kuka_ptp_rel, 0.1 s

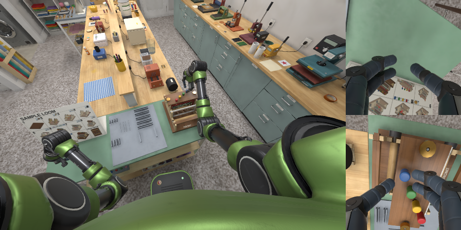R joints 4 34 82 17 -80 156, 711 -226 253, 0 0 -100, -92 -40 0, 26, tips 0 -22 145, 12 21 147, -12 21 147. L joints 42 3 113 -41 -96 -109, 351 567 176, 10 14 -99, -53 84 6, 21, tips 0 20 145, 12 -19 147, -12 -19 147. Torso joints 768. Base. Camera 102 -11 899, 51 -9 -85, -17 -99 0

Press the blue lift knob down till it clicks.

R: GRIP(22.4)
R: SET_middle({middle_x 0.0, middle_y -1.0, middle_z 0.3})
L: GRIP(21.8)
